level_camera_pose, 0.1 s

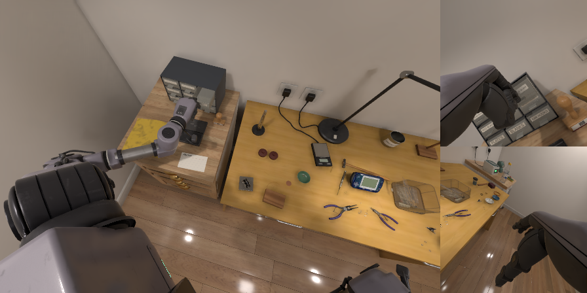R 481 587 -165, 12 99 7, 95 -10 -30, 96, tips 15 -12 123, 26 105 124, 5 106 125, -16 106 122, -40 102 103. L -100 605 486, 24 71 66, -25 70 -67, 0, tips 21 -44 80, 20 -47 124, 5 -44 74, -11 -40 66, -27 -37 60. Base. Camera 1547, 0 90 43, 100 0 0
R620647209512599507595490470096t500500500i500500500m500500500r500500500l500500500 L475651371524571566475570433000t500500500i500500500m500500500r500500500l500500500 B500500500

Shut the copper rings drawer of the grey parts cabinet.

L475653374523572566475570433000t500500501i500501500r500500501
